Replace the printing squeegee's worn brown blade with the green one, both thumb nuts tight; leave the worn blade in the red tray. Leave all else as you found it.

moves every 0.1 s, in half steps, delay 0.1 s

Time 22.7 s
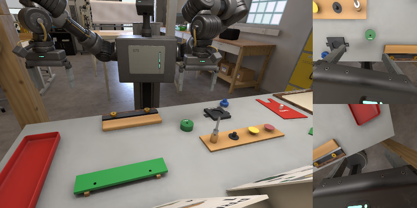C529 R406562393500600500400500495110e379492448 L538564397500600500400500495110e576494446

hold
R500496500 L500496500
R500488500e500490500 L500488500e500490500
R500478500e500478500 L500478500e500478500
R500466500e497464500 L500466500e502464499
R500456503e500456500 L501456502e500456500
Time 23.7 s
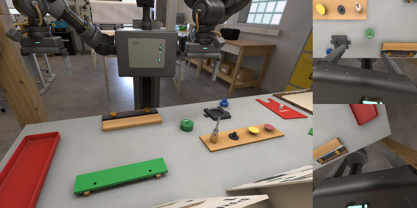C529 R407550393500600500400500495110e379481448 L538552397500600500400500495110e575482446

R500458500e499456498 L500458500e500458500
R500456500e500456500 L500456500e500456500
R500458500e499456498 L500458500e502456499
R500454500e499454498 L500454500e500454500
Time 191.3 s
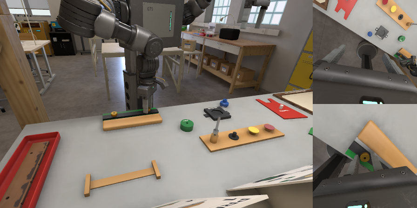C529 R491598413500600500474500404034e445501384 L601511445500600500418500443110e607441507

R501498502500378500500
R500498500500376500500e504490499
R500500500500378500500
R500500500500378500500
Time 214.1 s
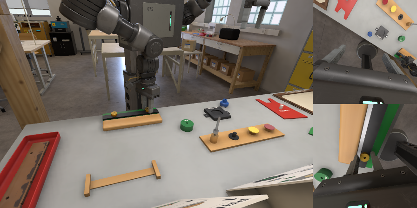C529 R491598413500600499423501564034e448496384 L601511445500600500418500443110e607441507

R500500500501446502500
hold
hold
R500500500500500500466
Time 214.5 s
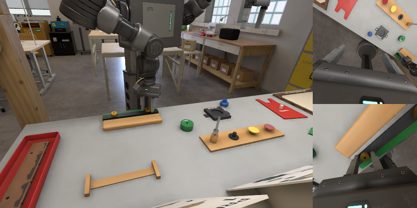C529 R491598413500600500403500525034e448496384 L601511445500600500418500443110e607441507

hold
hold
hold
hold
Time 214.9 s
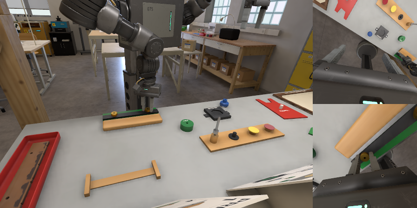C529 R491598413500600500403500525026e448496384 L601511445500600500418500443110e607441507

hold
R498500501500526500500e500496500
R500500500500570500500
R500500500500606500500
R500500500499620498500e497506500
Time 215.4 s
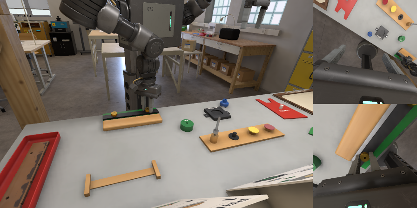C529 R491598413500600500414500552026e449496384 L601511445500600500418500443110e607441507

R500500500499624498500
R500500500500624500500
R500500500500622500500e500506500
R500500500500622500500
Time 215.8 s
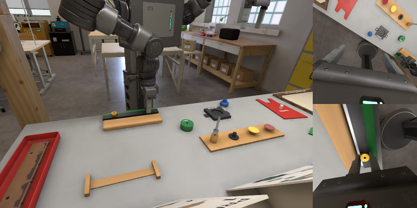C529 R491598413500600500481500598026e447497384 L601511445500600500418500443110e607441507

R498500501500624500500
R498500501498622501500e500504500 Le498500501
R498500501498624501500
R500500500498622501500
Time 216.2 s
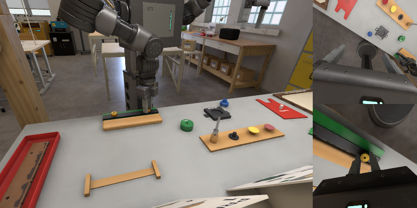C529 R491598413500600500560500580026e447498384 L601511445500600500418500443110e607441507

R500500500500624500500e502504499
R500500500500622500500
R500500500498622501500
R500502500500624500500
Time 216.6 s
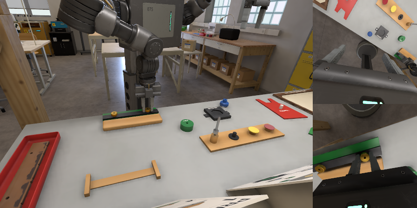C529 R491598413500600500600500510026e446499384 L601511445500600500418500443110e606441507

R500502500500622500500e500506500
R500504500500622500500
R498506501500624500500
R500506500500624500500e500508500
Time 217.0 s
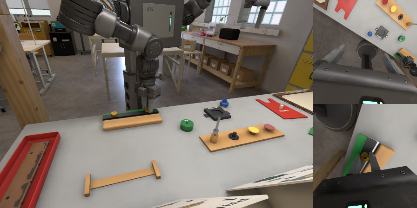C529 R491598413500600500574500433026e446500384 L601511445500600500418500443110e606441507

R500508500500614500500
R500508500500592500500
R498510501500564500500
R498508501503532500500
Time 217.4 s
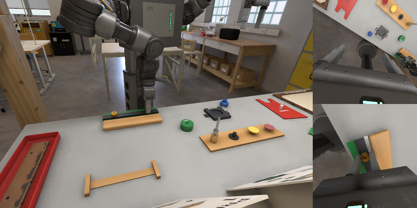C529 R491598413500600499513499401025e446501384 L601511446500600500418500443110e607441507

hold
hold
R498508501500516500500
R498508501500530500500
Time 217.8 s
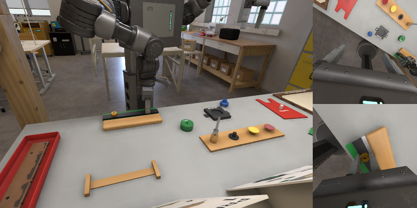C529 R491598413500600500504500400025e445502384 L601511446500600500418500443110e607441507

R498510501500538500500
R498510501500538500500
R498510501500526500500
hold
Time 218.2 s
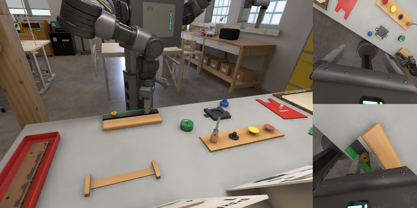C529 R491598413500600499482499402025e445503384 L601511446500600500418500443110e607441507

hold
hold
R498506501
R498504501501502502515
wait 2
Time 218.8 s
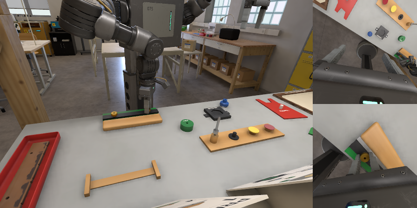C529 R491598413500600499480499402025e445503384 L601511445500600500418500443110e607441507

hold
R500496500
R500484500e499484498
R500462500502500499540e497466500
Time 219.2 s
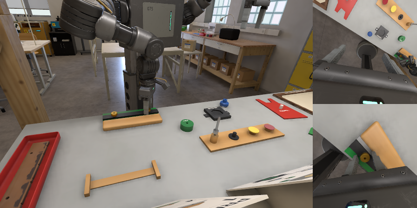C529 R491599413500600500479500402040e445503384 L601511445500600500418500443110e607441507

R500424503500496500540e494436500
R498388507500488500540e494400505
R496374522500470500540e498380513
R491386535500452500527e496390517
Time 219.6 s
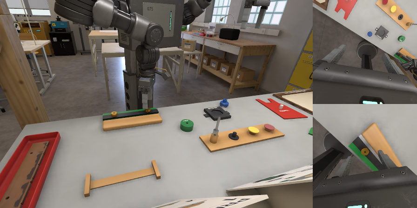C529 R491586413500600500482500402083e444491384 L601511445500600500418500443110e607441507

R487422543501440502500
R487462540501440502500
R491490529501456502500
R496498514500476500500
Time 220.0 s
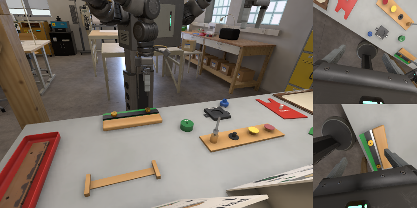C529 R489569421500600500517500401110e445476387 L601511446500600500418500443110e607441507

R500500506500490500500
hold
hold
hold
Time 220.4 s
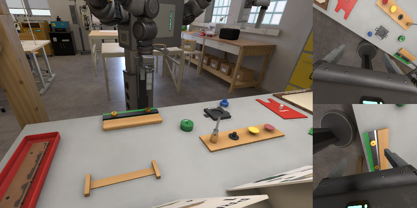C529 R488569423500600500528500404110e446476387 L601511445500600500418500443110e607441507

hold
hold
hold
hold
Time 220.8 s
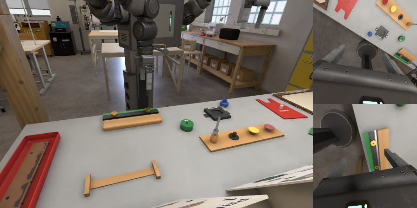C529 R488569423500600500528500404110e446476387 L601511445500600500418500443110e607441507

hold
hold
hold
hold
